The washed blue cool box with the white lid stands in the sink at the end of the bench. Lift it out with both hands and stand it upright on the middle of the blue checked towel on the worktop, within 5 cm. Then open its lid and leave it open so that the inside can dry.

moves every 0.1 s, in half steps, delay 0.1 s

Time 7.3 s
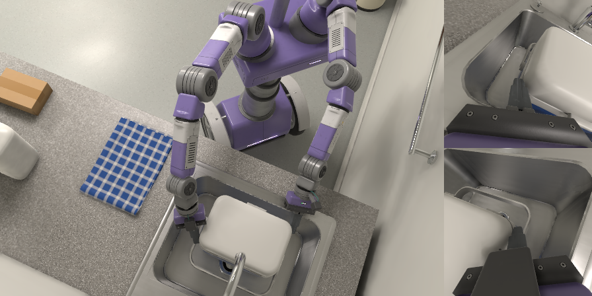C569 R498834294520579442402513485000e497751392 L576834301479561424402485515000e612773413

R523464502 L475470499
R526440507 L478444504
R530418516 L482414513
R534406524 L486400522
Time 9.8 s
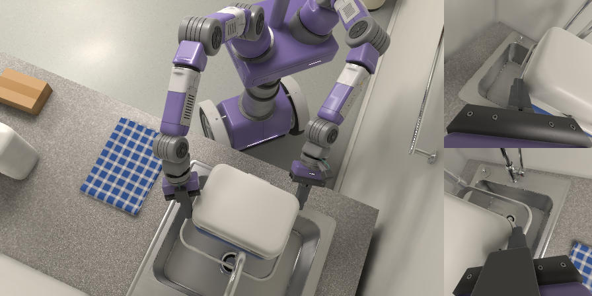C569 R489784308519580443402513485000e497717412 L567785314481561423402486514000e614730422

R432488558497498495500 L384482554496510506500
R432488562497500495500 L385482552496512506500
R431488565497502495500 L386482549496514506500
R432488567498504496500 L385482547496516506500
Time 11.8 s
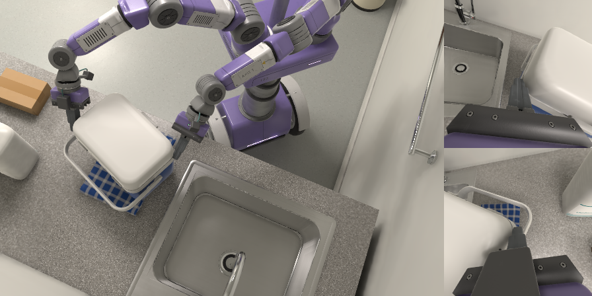C569 R405786371498579439403513519000e473723437 L481787350457562435412487545000e567746433

R520514490 L478508515
R522510489 L480502514
R523508489 L480504514
R522506487
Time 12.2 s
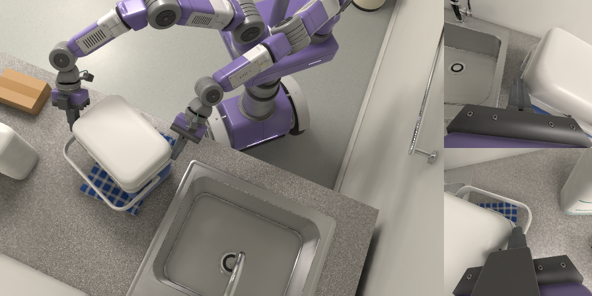C569 R404790372497579438403513520000e472724437 L479790351455560434413486546000e566748433

R523504484499492494500
R524504486
hold
R522504487 L483506511
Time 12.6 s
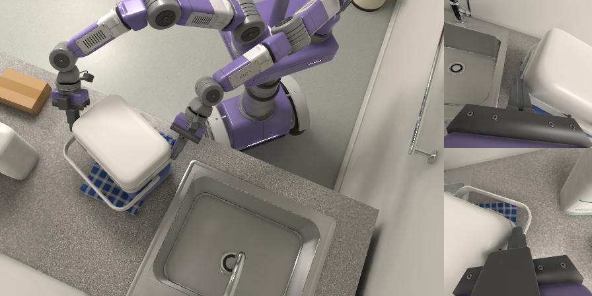C569 R404790372497579438403513520000e472725437 L479790351455560434413486547000e566747433

R514502488 L489504510
R505502493 L498504505
R490502498 L515504499
R476498505 L531502496
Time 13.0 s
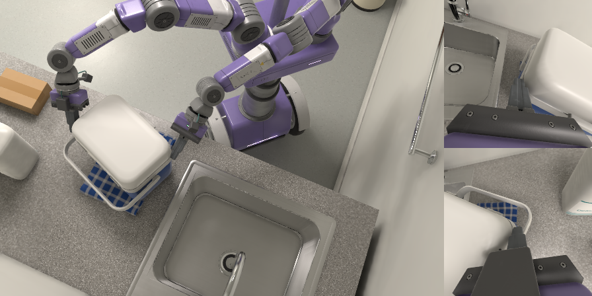C569 R403791371500579438403515518000e470726437 L479791351453560435414484548000e567746432

R478494519 L534494497498502501500
R496494533500500500500 L523498506e528472493
R521492548503504501500 L513498518498504501500
R544490559504508500500 L509498527495508503500
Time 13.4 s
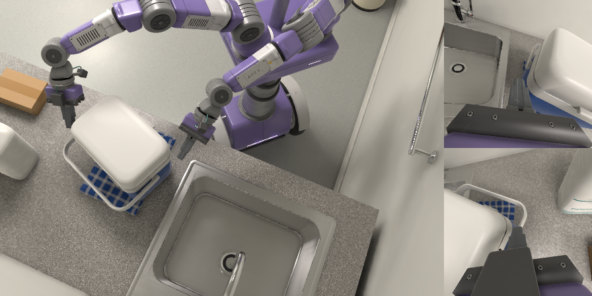C569 R402790378501579439403515518000e470726439 L485791352451559435415484550000e574739430

R562488572506510499500 L507496532491512504500
R571486581507512501500 L501498535491516504500
R570486584509516500500 L495500536491518504500
R569488582511518499500 L491506536489520505500
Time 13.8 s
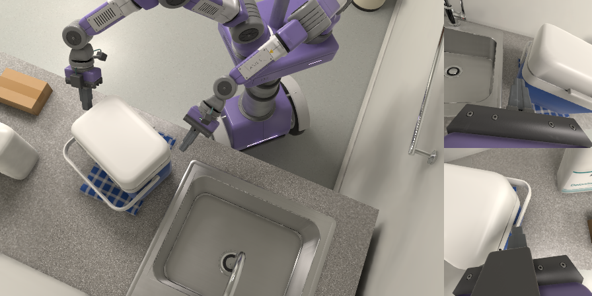C569 R415787394494582443405513528000e484708446 L486790359443553437421485560000e576730434

R570490575511518499500 L479508539490522507500
R570490570511518499500 L468506540488522508500
R564492553513518498500 L459502544487524509500
R558494532513518498500 L453502550484524508500
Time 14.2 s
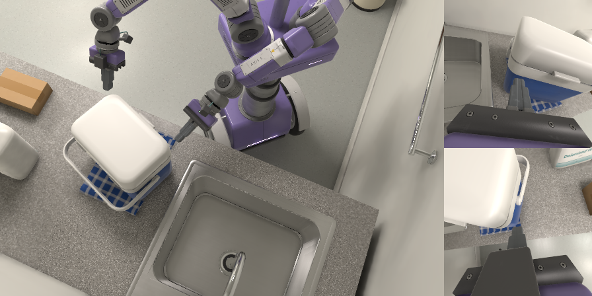C569 R428785407487585449409511540000e497698449 L481792367432545442431487571000e581732430

R549498505513518498500 L450504549486524507500
R544500485511520499500 L452506548487522509500
R541500471512520501500 L454506547487522509500e508556476
R541500465512520501500 L458508545486524507500e508562476
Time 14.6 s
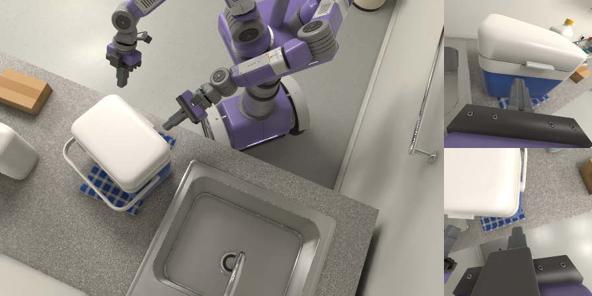C569 R440784407480589460417506555000e511692452 L469793378419534452446492584000e584744423

R538498464512518501500 L463506538487524506500e514574473
R534498465509518500500 L470504530487522506500e518584473
R532500469508516498500 L483502520490518507500e521576479
R527502473506512499500 L492500511492514506500e515558486
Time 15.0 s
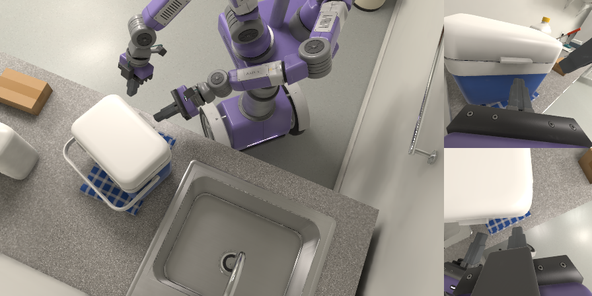C569 R447784400475592469424501566000e517691450 L463794385411527462460498592000e587760418

R520500481504508500500 L495498504493510504500e512538492
R513500489503506501500 L498500501496506502500
R506500495
L500502500
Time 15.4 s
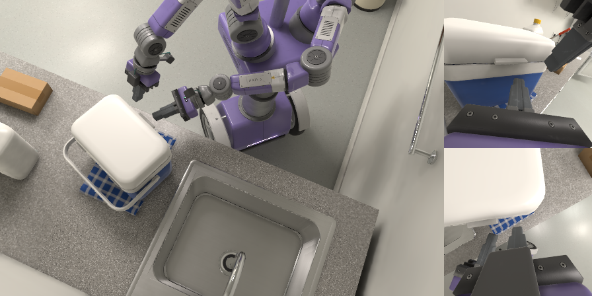C569 R450784397473592473428499569000e518691449 L463793385409524466465500594000e589764417

hold
hold
R494502492
R488506484499502498500
R483510479 L497500499e500508500
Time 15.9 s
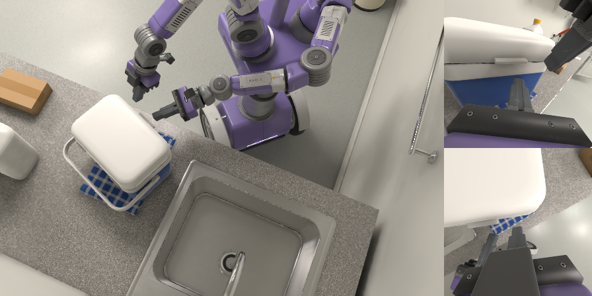C569 R449784395474592473428500569000e516691449 L463793386409524466465500594000e589765417

R481510478502504499500 L494500496e498512501
R485512483 L491498491
R490512489 L489494487
R495516494 L487498486
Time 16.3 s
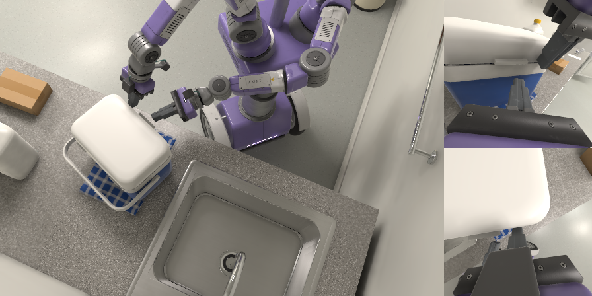C569 R446787392474593474429500571000e511693447 L461793384409524466465500594000e587766418

R493514495 L484498486e481506507
R493512495 L484498486500498500500
R496514495 L487498486
R497518495 L488498490
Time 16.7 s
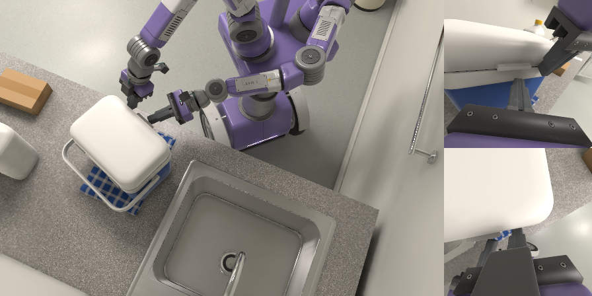C569 R445788391473593474429500571000e509694447 L459792382409524465464500593000e583766419

R497520495 L491500491e495508503
L495502494e500514500
Le500504500
hold
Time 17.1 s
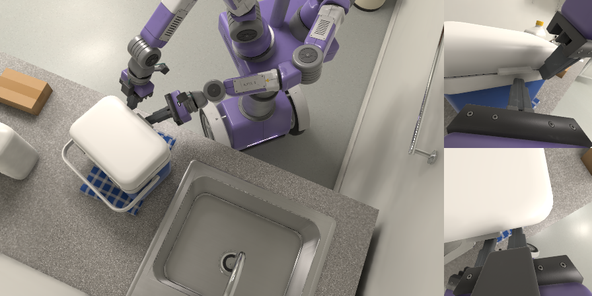C569 R445788391472592473429499571000e509694447 L457792381409524465464500593000e582767420

hold
L493500495500500500500
L492496493
L492486493
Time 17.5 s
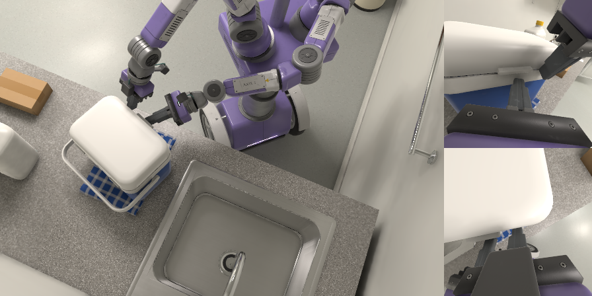C569 R445788391472592473429499571000e509694447 L457792380409524465464500593000e581766420

L496478495
L498474496
R497520495 L499468498
L499462498
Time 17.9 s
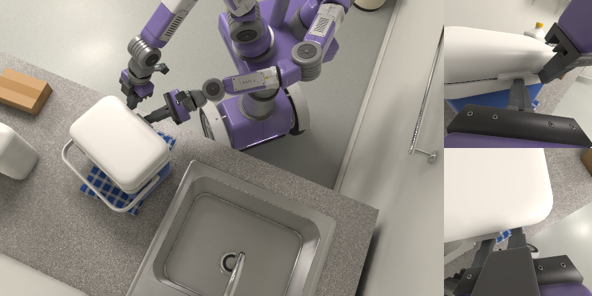C569 R445788390472592473429499571000e509694447 L457789380410526465464500593000e581761421

R500520500 L500468500
L497496499
hold
hold
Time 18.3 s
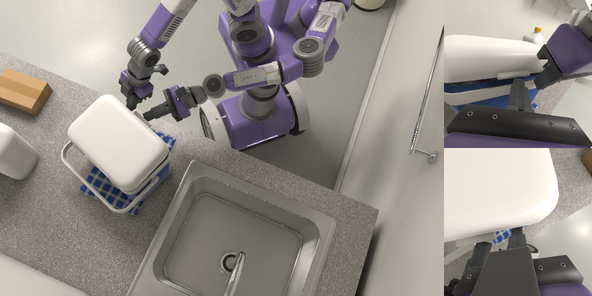C569 R445788390472592473429499571000e509694447 L457783380410524465464500593000e581758421

R502512504 L496502495
R503502505501498497500 L494500492
R503492510497496499500 L492494488
R504476509491494504500 L493484486
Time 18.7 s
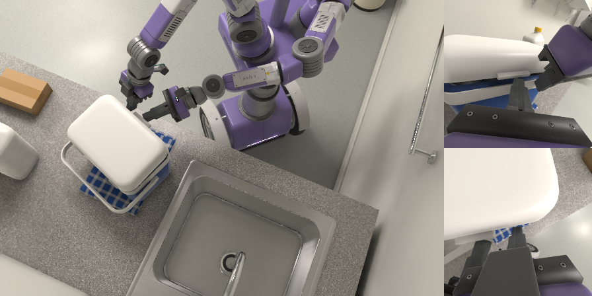C569 R445789391473592473429500570000e509694447 L456783380409524465464500593000e581758421

R509476505482488509500 L494472483
R507482496476484514500 L495468480
R504488494474484515500 L496472482
R502488495474484515500 L498476487
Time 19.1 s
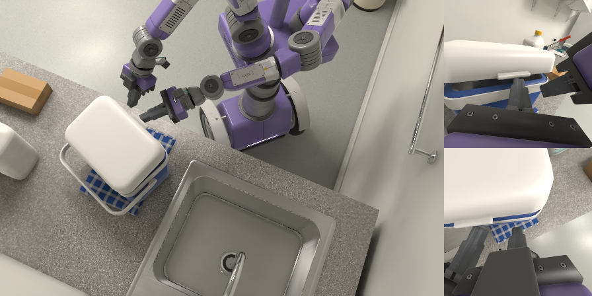C569 R446784391469585457422504563000e515692452 L455778377409524466464500593000e576751425

R504488494474484515500 L499478489
R505490496476484514500 L498480487
R504490494475482512500e488500521 L497480486
R502486490472482516500 L497482486
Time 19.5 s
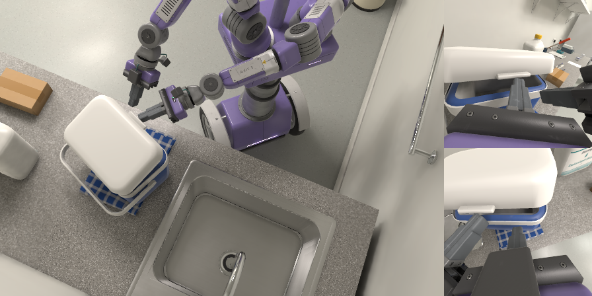C569 R447782391467574441416506554000e514691458 L455774375409524466465500594000e574747427

R499484489470484517500 L499480485
R498480483467480519500 L498482483
R493470472460474524500 L497478481
R490464467459474525500 L497480484
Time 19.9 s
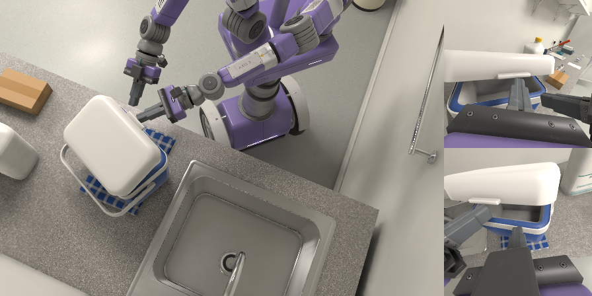C569 R448778387470552420408506538000e509693457 L454769373409524466465500594000e570742432

R490464465461478521500 L498486487
R492470470472484516500 L498494492
R494478478483490511500
R498488487491494504500
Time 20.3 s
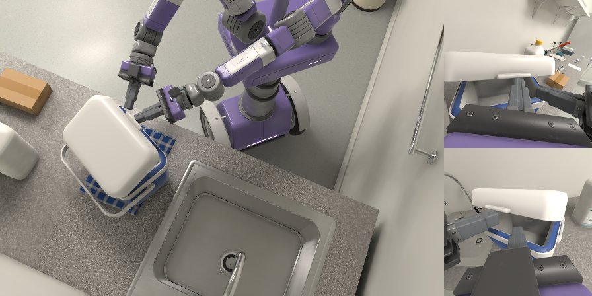C569 R446771381477527407403501524000e502696450 L453766371409524466465500594000e567742434

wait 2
R500500500500500500500
hold
R499500498
R499498489500502500500
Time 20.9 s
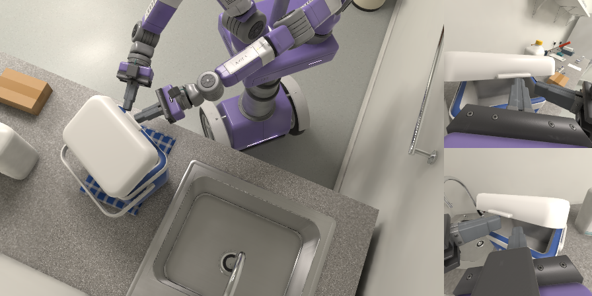C569 R445770380478525405403500522000e502696450 L453766371409524466464500593000e567742434

R498494483
R495482480500502500500
R488470479 L505508493
R480458477 L514522487502498495500
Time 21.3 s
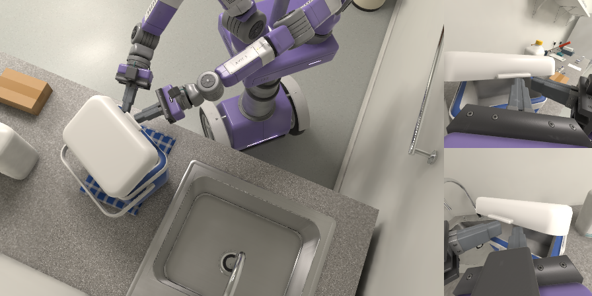C569 R444766376477525406403500524000e503696451 L454766371409524465464500593000e568742434

R474450470 L521540483503500492500
R467448465 L525552479505502488500
R463448460 L532562475506502486500
R460452455 L529558477505502487500
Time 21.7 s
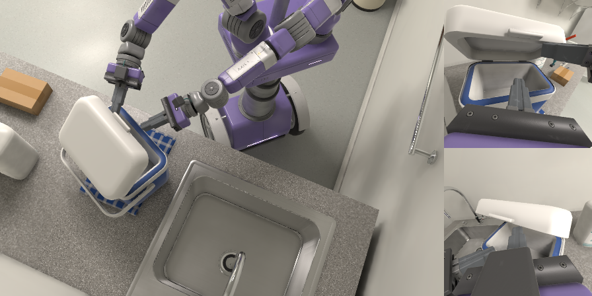C569 R438756370477525406403500524000e504695451 L459776366411532467465500594000e568744433

R457458454 L524552481504502489500
R457466452 L513540489
R455472453 L504530498
R460478459 L500520500
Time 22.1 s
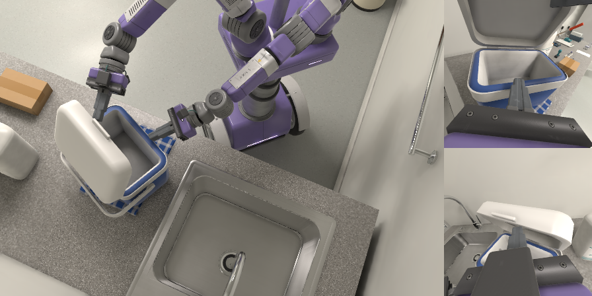C569 R428748360477525406403500523000e500698446 L463784364413536468466500594000e569747431

R467486465
R476494474
R483500484
hold
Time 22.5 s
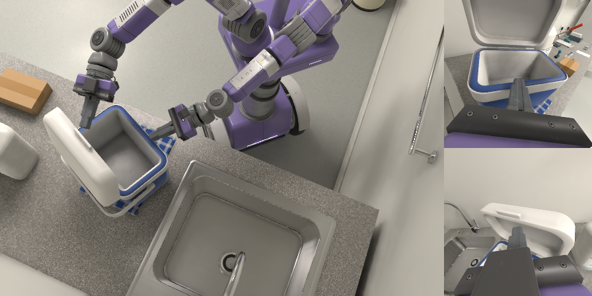C569 R424745354477524406403500523000e497701442 L463784364412536468466500594000e569747431

hold
hold
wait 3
R496502495
R496504495
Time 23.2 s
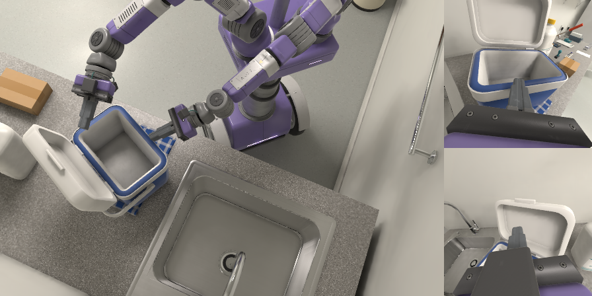C569 R423745354477524406403500524000e496701442 L463784364412536468466500594000e569747431

hold
hold
R497502499500500500510 L497516499
R500502509500500500509 L498504501
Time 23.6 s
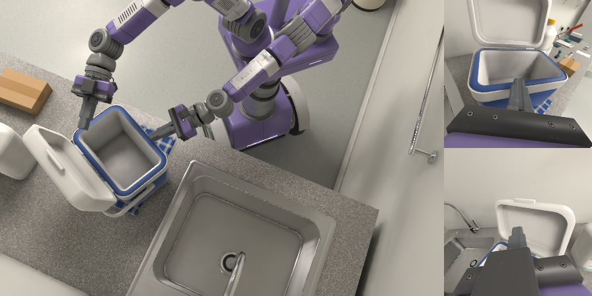C569 R423746354477524406403500524000e496701442 L463784364412536468466500594000e569747431

R504502522500500500533 L503492501503500496518
R510502548 L519478502
R518498573500500500540 L538464506500500500540
R524496591500500500540 L565464510500498500540
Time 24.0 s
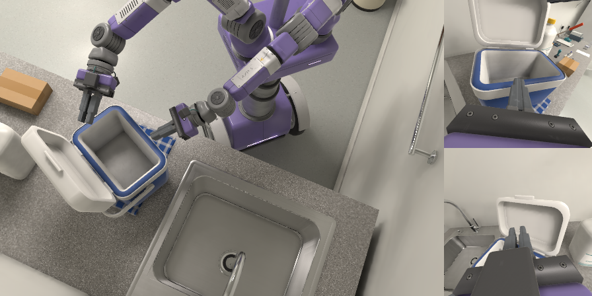C569 R425746364477524406403500524019e500698447 L466780364413537468465500594000e573740431

R523498593500500500540 L580468514500500500540
R522502590500500500540 L585470514500500500540
R519502580500500500540 L580474512500500500540
R514500560500500500540 L561480510500502500540
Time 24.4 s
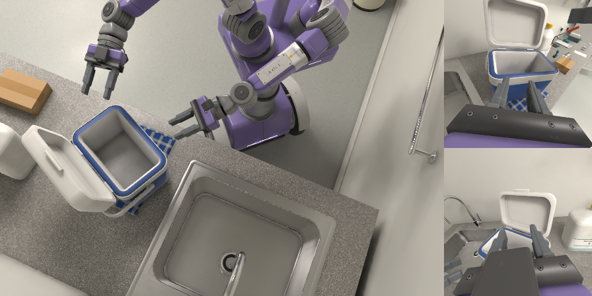C569 R430746383476524406403500524059e506694455 L484773367413537467465500594052e593729427

R510500538500498500534 L539488507500502500540
R503502514 L517496503499500498528
hold
hold
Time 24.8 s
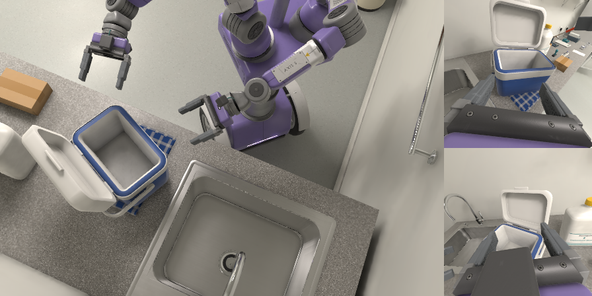C569 R431746387477524406403500523093e507693456 L489772368413537467465501594094e599726427

R500500500
hold
R500500500 L500500500
R501498502
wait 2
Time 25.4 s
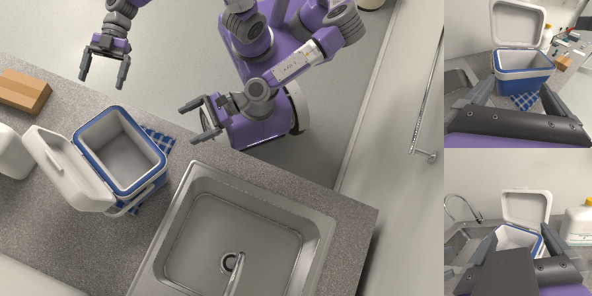C569 R431746388477524406403500523093e507693456 L489772368413537467465501594094e599726427

hold
R500500500
hold
hold
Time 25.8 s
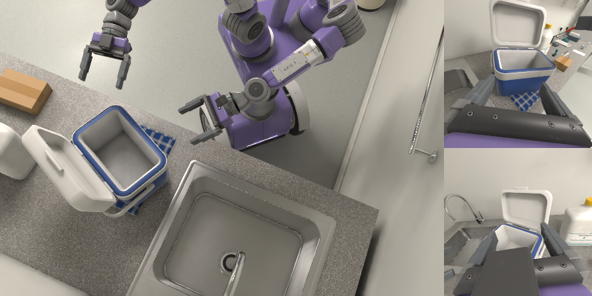C569 R431746388477524406403500523093e507693456 L489772368413537467465501594094e599726427

hold
hold
hold
hold
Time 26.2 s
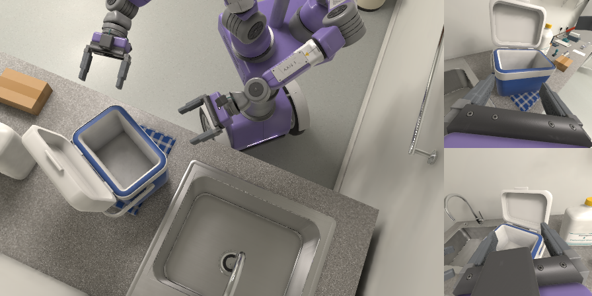C569 R431746388477524406403500523093e507693456 L489772368413537467465501594094e599726427

done
